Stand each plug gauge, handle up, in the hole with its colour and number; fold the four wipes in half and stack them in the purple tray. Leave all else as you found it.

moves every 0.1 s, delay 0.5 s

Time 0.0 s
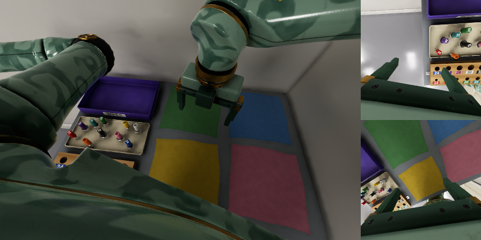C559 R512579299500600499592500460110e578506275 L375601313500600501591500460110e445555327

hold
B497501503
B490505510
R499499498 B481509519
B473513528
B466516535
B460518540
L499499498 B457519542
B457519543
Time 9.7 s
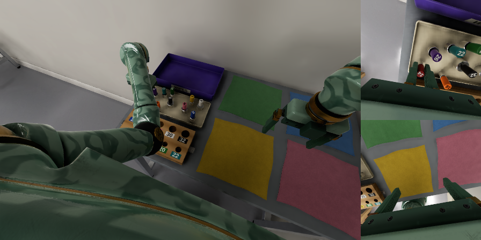C559 R573598292500600500591500460110e619514244 L460631359500600500592500460017e474592290

Le462509502
Le464506503
L500497499e473503503
L500492499e483500503
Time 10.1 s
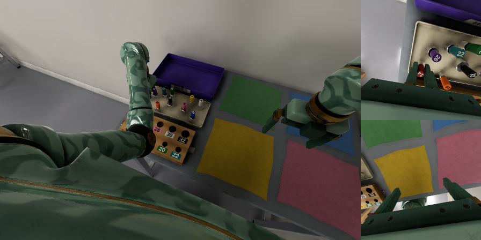C559 R573598292500600500591500460110e619514243 L460631359500600500592500460017e464597289

L500486500e484498506
L499480501501500500500e463494513
L498476497e440487518
L495475490e434480517
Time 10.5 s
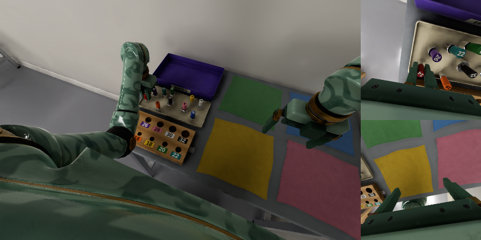C559 R573597292500600500591500460110e619514243 L460631359500600500592500460017e450599291

L491480479e444483507
L489487472e456490495
L489493468e464495487
L488497468499500499500e470498483
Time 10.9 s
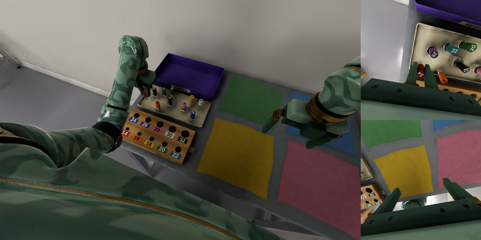C559 R573598292500600500591500460110e618514243 L460623358499600501592501460017e435596296

L487499468e474500481
L487499468e475500479
L487499467e477499478
L487499467e479499477
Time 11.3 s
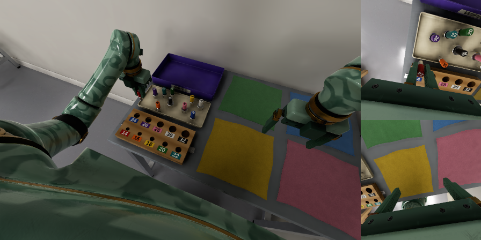C559 R573598292500600500591500460110e618514243 L456618348499600501592501460017e415592295

L488501469
L489504471
L491509477
L494513484
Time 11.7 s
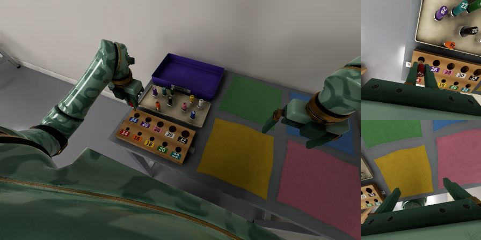C559 R573598292500600500591500460110e619514243 L450617334500600501592500460017e404592286

L496513491
L498511496
L499506499
L500502499
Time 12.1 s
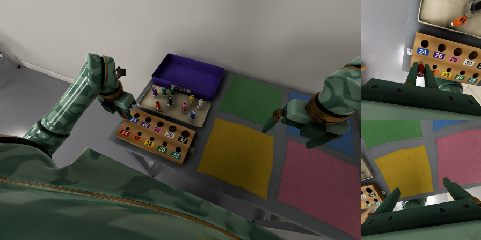C559 R573598292500600500591500460110e619514244 L446619323500600501592500460017e399593275

hold
hold
hold
hold
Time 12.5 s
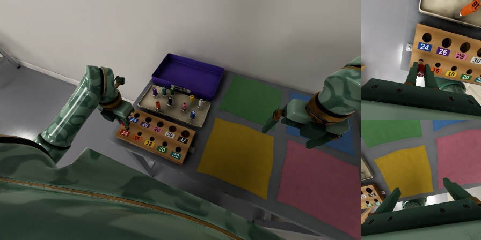C559 R573598292500600500591500460110e619514243 L445624320500600500592500460017e401596269

L501499500
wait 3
L500501499
L500502499
L500502499
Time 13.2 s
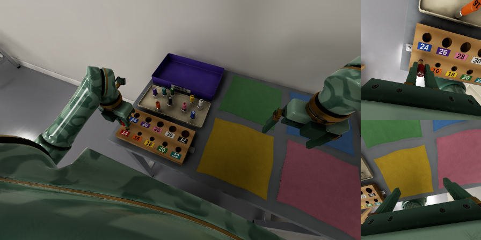C559 R573598292500600500591500460110e619514243 L445624320500600500592500460017e401596269

L500502500
hold
hold
hold
hold
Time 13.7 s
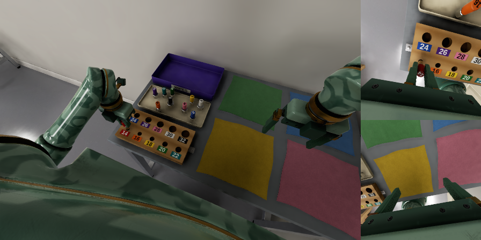C559 R573598292500600500591500460110e619514244 L445625320500600500592500460017e402597268

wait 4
L500500499
hold
L500501499
L499502499
L499503499
L500503500
L500505500
L500506499
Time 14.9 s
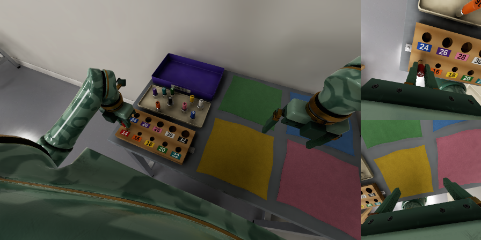C559 R573598292500600500591500460110e619514244 L445625320500600500592500460017e402597268

L500506499
L500504500
L500502500
L500501499
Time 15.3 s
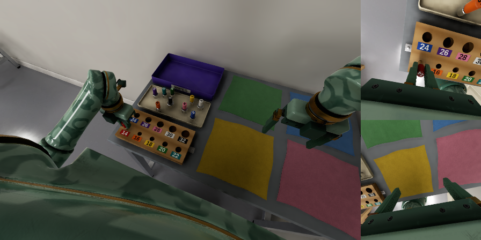C559 R573598292500600500591500460110e619514244 L445627320500600500592500460017e404598266

hold
hold
L500499500500500500518
hold
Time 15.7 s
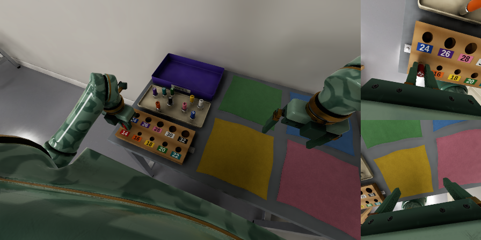C559 R573598292500600500591500460110e619514244 L445629320500600500592500460017e405600265

hold
hold
hold
hold
